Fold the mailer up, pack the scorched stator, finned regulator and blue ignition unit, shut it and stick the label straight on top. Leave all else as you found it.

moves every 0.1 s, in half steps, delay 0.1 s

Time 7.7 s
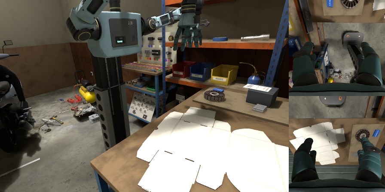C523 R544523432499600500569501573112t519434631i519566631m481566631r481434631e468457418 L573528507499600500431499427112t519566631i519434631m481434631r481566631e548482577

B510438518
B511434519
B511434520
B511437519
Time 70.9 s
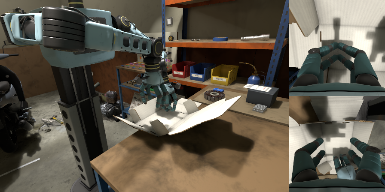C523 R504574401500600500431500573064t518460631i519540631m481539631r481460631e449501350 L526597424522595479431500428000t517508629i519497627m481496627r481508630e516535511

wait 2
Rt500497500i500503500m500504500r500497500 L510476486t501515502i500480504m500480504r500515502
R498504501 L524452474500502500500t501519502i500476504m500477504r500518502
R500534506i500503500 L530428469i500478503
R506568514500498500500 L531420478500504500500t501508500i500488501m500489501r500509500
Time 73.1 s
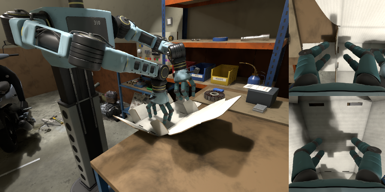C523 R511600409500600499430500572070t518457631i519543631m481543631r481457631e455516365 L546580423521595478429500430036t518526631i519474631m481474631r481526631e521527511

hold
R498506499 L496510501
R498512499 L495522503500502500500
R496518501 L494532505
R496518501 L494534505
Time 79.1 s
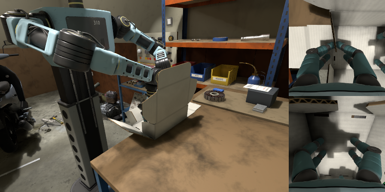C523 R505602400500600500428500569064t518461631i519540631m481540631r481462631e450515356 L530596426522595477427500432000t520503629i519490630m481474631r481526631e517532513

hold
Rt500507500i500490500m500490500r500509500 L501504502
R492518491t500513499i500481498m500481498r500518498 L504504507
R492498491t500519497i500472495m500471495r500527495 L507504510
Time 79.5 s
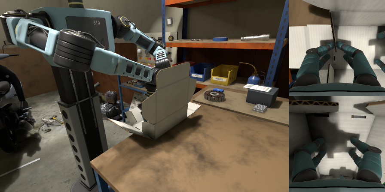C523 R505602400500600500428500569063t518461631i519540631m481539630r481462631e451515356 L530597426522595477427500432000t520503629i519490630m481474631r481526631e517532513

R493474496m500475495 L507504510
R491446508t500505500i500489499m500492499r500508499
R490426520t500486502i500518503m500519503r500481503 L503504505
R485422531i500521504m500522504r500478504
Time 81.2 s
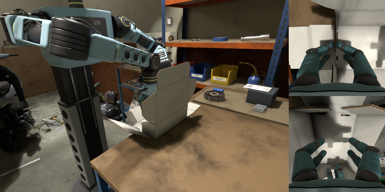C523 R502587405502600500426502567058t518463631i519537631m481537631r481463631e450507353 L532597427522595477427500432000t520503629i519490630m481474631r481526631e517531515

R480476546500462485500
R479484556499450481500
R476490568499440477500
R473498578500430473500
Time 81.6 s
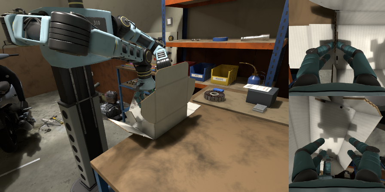C523 R499583413512599501412510546058t518463631i519537631m481537631r481463631e451504353 L532597428521595477427500431000t520503629i519490630m481474631r481526631e517531515

R472500581500428471500
R472502581500426471500
R472500579500426471500
R472500579500426471500e515494527
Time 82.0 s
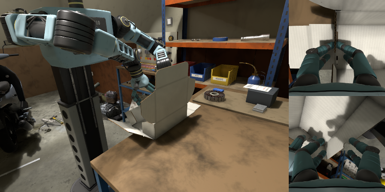C523 R496583425525597507404524512058t518463631i519537631m481537631r481463631e453503356 L532597428521595477427500431000t520503629i519490630m481474631r481526631e517531515

R475504578500428471500
R484518577500428471500
R492534569500430471500
R508550552499438475500
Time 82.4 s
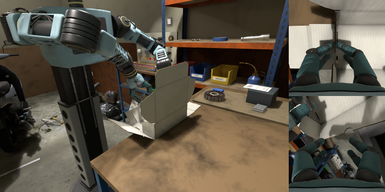C523 R492585441536591522416542466058t518463631i519537631m481537631r481463631e456503361 L531597428521595477427500431000t520503629i519490630m481474631r481526631e517531515

R516564538500452479500e509532532
R520574523501472488500e503546526
R520574510502486494500e494562515
R523546492501496498500e490546499
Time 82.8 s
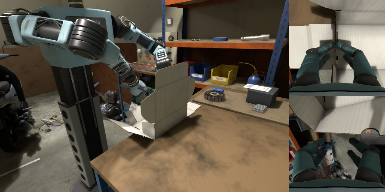C523 R495596448538587532433550446058t518463631i519537631m481537631r481463631e457508366 L532597428521595477427500431000t520503629i519490630m481474631r481526631e517531515

R529514473
R532488462
R535480460
R538484457
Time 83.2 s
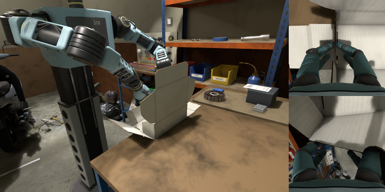C523 R500598444539586532434550445058t518462631i519537631m481537631r481463631e456513365 L531597428521595477427500431000t520503629i519490630m481474631r481526631e517531515

R537488459t501501501
R528494469
hold
hold
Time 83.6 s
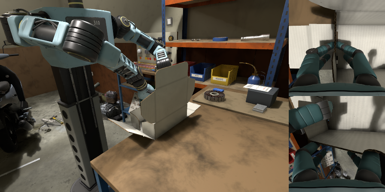C523 R505596439539586532434550445058t519462631i519537631m481537631r481463631e455509362 L531597428521595477427500431000t520503629i519490630m481474631r481526631e517531515

hold
hold
Rt500501500 L501498496
L502494494
hold
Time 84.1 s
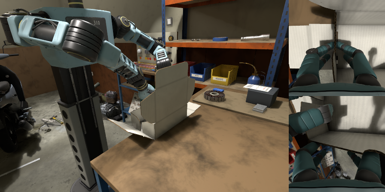C523 R506596438539586532434550445058t519463631i519537631m481537631r481463631e455509362 L531597428521595477427500431000t520503629i519490630m481474631r481526631e517531515

hold
hold
L500500500
Rt500501499
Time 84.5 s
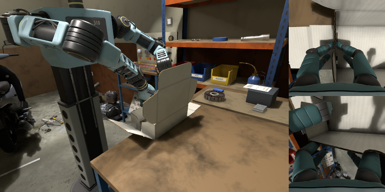C523 R506596438539586532434550445058t519463631i519537631m481537631r481463631e455509362 L532596427521595477427500431000t520503629i519490630m481474631r481526631e517531515

hold
Lt498502500m500511501r500489501
Lt497502500m500515498r500485498
Lt496502500m500516497r500484497
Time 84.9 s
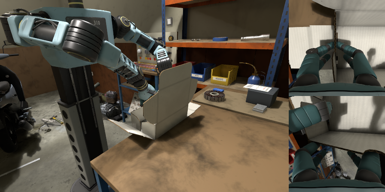C523 R506596438539586532434550445057t518463631i519537631m481537631r481463631e455509362 L532596427521595477427500431000t520503629i519490630m481474631r481526631e517531515

Lt497497499m500516496r500484496
Rt501500501 Lt499491497m500513496r500488496
Lt501487496
Lm500512495r500488495
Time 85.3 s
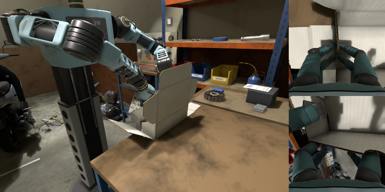C523 R506596438539586532434550445057t519463631i519537631m481537631r481463631e455509362 L532596427521595477427500431000t516509631i519495629m481492629r481508629e517531515

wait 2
Lm500510496r500491496
Lm500515493r500486494
Rt500501500 Lm500518491r500483491
Lm500518490r500482490
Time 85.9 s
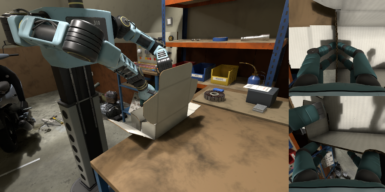C523 R506596438539586532434550445058t519463631i519537631m481537631r481463631e455509362 L532596427521595477427500431000t517507631i519493629m481493629r481507629e517531515

hold
R492498498t499500500 Lm500518490
R460482494499500502500e494486484
R422468488497500503500e485474464
R398464466496498505500e473468444
R392474441496498507500e460470430
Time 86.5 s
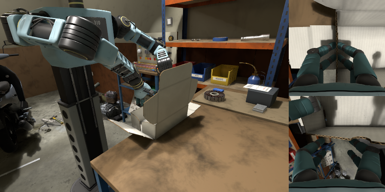C523 R498593437538587531433549444058t518463631i519537631m481537631r481463631e454507359 L532596427521595477427499431000t517507631i519493629m481493629r481507629e517531515

R397484420496498507500e448468420
R399492410496498507500e440472422
R400494408496498507500t501500500e431468421
R400494406496496507500e415480421
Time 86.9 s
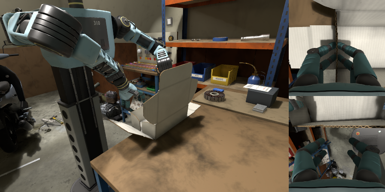C523 R483591426535589530432546443058t518463631i519537631m481537631r481463631e446502346 L532596427521595478427500431000t517507631i519493629m481493629r481507629e517531515

R400494406495496509500e394492415
R401494404497494512500e372500417
R401496404503488524500e365486427
R401496404513482535500e363470441 Le501500498
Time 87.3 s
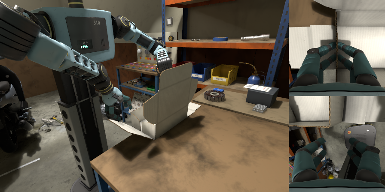C523 R465590407530591528432541440058t519463631i519537631m481537631r481463631e429500332 L532596427521595478427500431000t517507631i519493629m481493629r481507629e517531515

R405494405520482533500e345478452
R407492406522486523500e318498467
R412494403518492509500e293520489
R426496399511496499500e298530513
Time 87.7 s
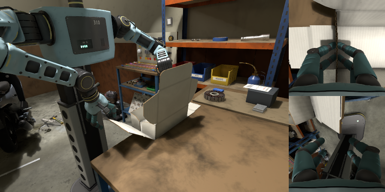C523 R449589391512591539431536437058t519463631i519537631m481537631r481463631e402497323 L532596427521595478427500431000t517507631i519493629m481493629r481507629e517531515

R466500396490504491500e347528524
R510504395469510485500e415522521
R555508399463512485500e484518506
R578504411469508487500e527508493
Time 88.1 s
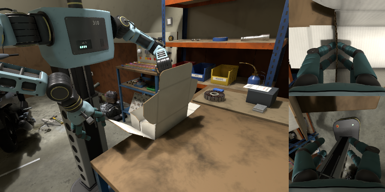C523 R444589374518592534432536436058t519463631i519537631m481537631r481463631e374502325 L532596427521595478427500431000t517507631i519493629m481493629r481507629e517531515

R577486450485506487500
R564464494503502482500
R554456528518502476500
R549460546526500470500
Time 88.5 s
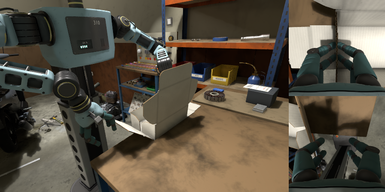C523 R457586366527593527433538436058t519463631i519537631m481537631r481463631e378503325 L532596427521595478427500431000t517507631i519493629m481493629r481507629e517531515

R550470550530500467500
R551476553531500465500
R553482553531500465500
R556482556528502469500
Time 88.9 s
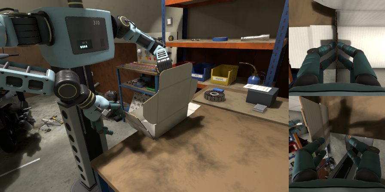C523 R465581373540582540440557443058t519463631i519537631m481537631r481463631e378504325 L532596427521595478427500431000t517507631i519493629m481493629r481507629e517531514

R560482557519502478500e552514492
R558484559e571508492
R541488543503500497500e560504495
R522494525
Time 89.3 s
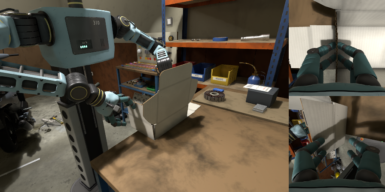C523 R476578384551570549449571451057t519463631i519537631m481537631r481463631e386506323 L532596427521595478427500431000t517507631i519493629m481493629r481507629e517531514

Rt499499500
hold
hold
hold
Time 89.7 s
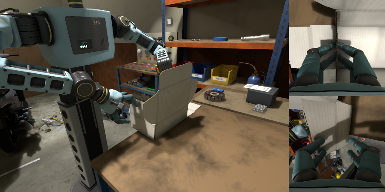C523 R478577386551570549449571452058t518463631i519537631m481537631r481463631e390506323 L532596427521595478427500431000t517507631i519493629m481493629r481507629e517531515

hold
R507498510498500501500
R515498521497500503500
R523500530494500505500
R526502531494502507500t501499499
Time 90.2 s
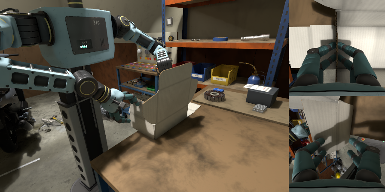C523 R479577388551571548448570451058t518463631i519537631m481537631r481463631e392507323 L532596427521595478427500431000t517507631i519493629m481493629r481507629e517531515

R526506531494500507500
R526510526494500507500
R517510520494500505500t500499500
hold
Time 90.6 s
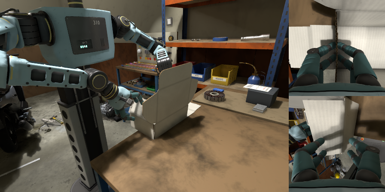C523 R484579392548575546445566449058t519463630i519537631m481537631r481464631e400509324 L532596427521595478427500431000t517507631i519493629m481493629r481507629e517531515

R503500505t500499501
hold
Rr500498500
Rr500499500
R505512510494500505500
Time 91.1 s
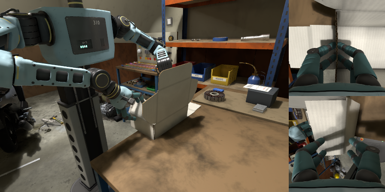C523 R484579393548576545445565448058t519463631i519537631m481537631r481463631e402509324 L532596427521595478427500431000t517507631i519493629m481493629r481507629e517531515

R516532523488502513500
R524548532479502523500
R523552530474502530500t499500500e604510530
R519544520470500531500t499501500
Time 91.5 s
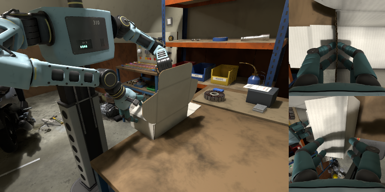C523 R487585396541583539439557444059t519462631i519537631m481537631r481463631e409512326 L532596427521595478427500431000t517507631i519493629m481493629r481507629e517531515

R513536514470500533500
R508526509474500526500t500501500
R503514505483500516500
hold
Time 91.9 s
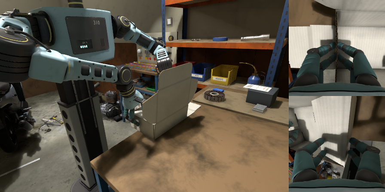C523 R489591398526593524431536437059t518463631i519538631m481538631r481463631e425511331 L532596427521595478427500431000t517507631i519493629m481493629r481507629e517531515

hold
hold
R499508502493500508500t500507499i500490499m500490499r500510499
R500514500487500517500
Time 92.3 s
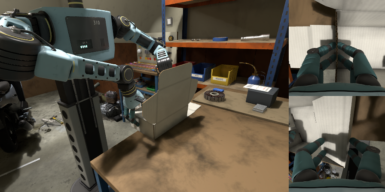C523 R489591398524594522431533436059t518463631i519538631m481538631r481463631e427511333 L532596427521595478427500431000t517507631i519493629m481493629r481507629e517531515

R500518500482500520500
R498518499482500520500i500493500
R498518499482500518500
R498516499482500518500
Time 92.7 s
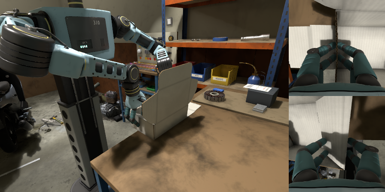C523 R488594397513598513428519433047t518469630i519532630m481532630r481469630e433511336 L532596427521595478427500431000t517507631i519493629m481493629r481507629e517531514

R496514499482500520500m500496500
R497514497481500522500t500501500i500496499m500496500r500503500
R497514497479500521500t500505500i500491499m500491499r500508500
R495512496479500521500t500507500i500491499m500491499r500509500
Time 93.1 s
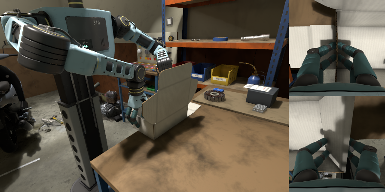C523 R488596397502600503427503432043t518470630i519528630m481529630r481472630e440511342 L532596427521595478427500431000t517507631i519493629m481493629r481507629e517531515

R495510496479500521500t500507500i500491499m500491499r500509499
R495510496479500521500t500505499i500491498m500491498r500508498
R494510498484500518500t500504499i500492498m500492498r500507498
R495508496488500511500t500508498i500487497m500487497r500512497
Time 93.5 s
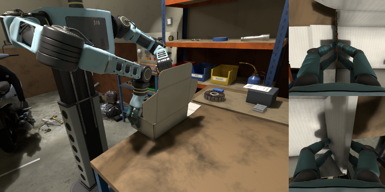C523 R487597396491599492427488433030t518477630i519523630m481523630r481479629e446512348 L532596427521595478427500431000t517507631i519493629m481493629r481507629e517531515

R495506496t500508498i500487497m500487497r500512497
R493504496501500498500t500508498i500487496m500486496r500513496
R490504493509498492500i500486495m500486495r500513496
R490504491513498485500t500507498i500485495m500485495r500514496
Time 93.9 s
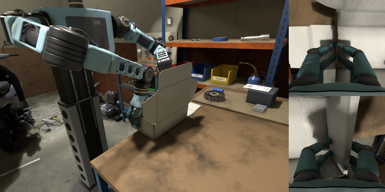C523 R486598395486598488428482433022t518481629i519519629m481519629r481482629e448512351 L532596427521595478427500431000t517507631i519493629m481493629r481507629e517531515

R490504491515500484500t500508498i500485495m500485495r500516495
R490504493515500484500t500509497i500485495m500485495r500518493
R492502493518500480500t500510497i500486495r500518493
R495502496521500477500t500509497i500487495m500487495r500518492
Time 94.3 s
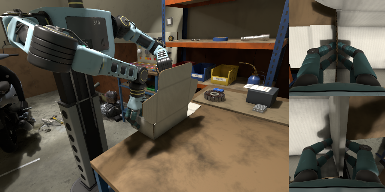C523 R485598394495600496427494432013t518484628i519513628m481513628r481485629e443511345 L532596427521595478427500431000t517507631i519493629m481493629r481507629e517531515

R495500496522500475500i500488495r500517492
R496498499522500475500t500506497i500490496m500490496r500515492
R496498499515500484500i500489496m500489496r500515492
Rt500506497i500489495m500488495r500517491
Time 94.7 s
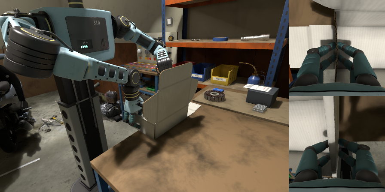C523 R485598394509599508427512433005t518488627i519509626m481510626r481489628e435512338 L532596427521595478427500431000t517507631i519493629m481493629r481507629e517531515

Rt500507497i500488495r500518490
Rt500508496i500487494m500487494r500520489
Rt500509496r500521488
Rt500510495i500486493m500485493r500522487
R500498494502494499500i500485492m500484492r500523486 L492502498500494500500
R502498480502486499500t500511494i500484491m500483491r500524485 L484502497500486500500
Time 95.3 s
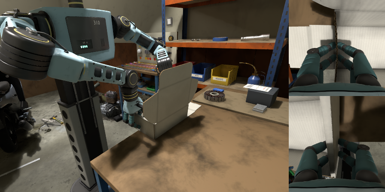C523 R485598394511599510427515433004t518488627i519509626m481509626r481489628e433512336 L532596427521595478427500431000t517507631i519493629m481493629r481507629e517531515

R505498468501480498500t500512494i500483491r500525484 L476500495501480498500
R506500460500476500500i500482490m500482490r500526483 L473500494501476498500
R506500460500474500500t500513493i500481489m500481489r500527482e492486491 L471500493500476500500
R506500458500474500500t500514493i500480489m500480489r500528481 L469500493500474500500
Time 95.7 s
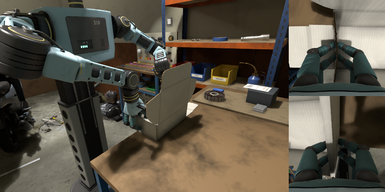C523 R486598390510599512434516427004t518489627i519508626m481509626r481489628e431511335 L529596427523595480434500425000t518506631i519493629m481493629r481507629e516533513

R506498458501474498500t500514492i500479488m500479488r500529480 L470500495500474500500
R507498460501474498500t500515492i500478487m500478487r500530479 L468500495500474500500
R505498468501478498500r500530478 L474500495500480500500
R502498480t500516491i500477486m500477486r500531477 L483500495500488500500
